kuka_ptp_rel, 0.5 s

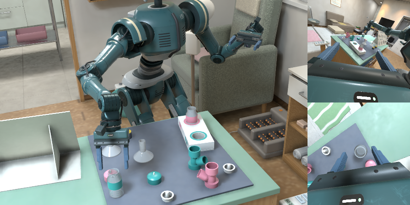R joints 58 68 -46 56 -117 76 28, 505 -669 907, 27 -25 -93, -70 -72 -1, 74. L joints 1 33 24 124 -65 79 -41, 368 212 1052, 30 -95 -7, -95 -31 9, 110. Torso joints 359. Base. Camera 1396 -1237 1673, -68 58 -46, 67 74 -6

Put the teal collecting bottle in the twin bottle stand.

R: PTP_REL {A1 -4.73, A2 -2.31, A3 -0.75, A4 -4.23, A5 0.84, A6 -6.98, A7 -0.83}
R: GRIP(63.2)
